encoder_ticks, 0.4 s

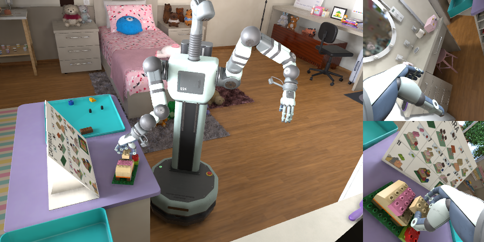R joints 120 -8 18 76 63 -33 59, 560 -232 869, -1 -1 -100, 9 -100 1, 17, tips 15 19 91, 15 58 92, 6 38 53, -8 36 47. L joints 154 3 -86 121 -71 -20 -37, 324 460 1040, 0 0 -100, -100 0 0, 81, tips 13 10 103, 18 -89 104, 3 -90 105, -11 -90 102. Torso joints 663. Base. Camera 1516 100 1688, -84 -8 -53, -14 99 6
3412,1958,2257,2908,2763,1674,2722,17,15,19,91,15,58,92,6,38,53,-8,36,47,3802,2084,1066,3429,1242,1818,1626,81,13,10,103,18,-89,104,3,-90,105,-11,-90,102,663,0,0,2048

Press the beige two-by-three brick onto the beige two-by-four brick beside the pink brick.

3407,1960,2258,2912,2761,1681,2728,1,15,26,88,16,48,89,6,38,53,-8,36,47,3802,2084,1066,3429,1242,1818,1626,81,13,10,103,18,-89,104,3,-90,105,-11,-90,102,663,0,0,2048
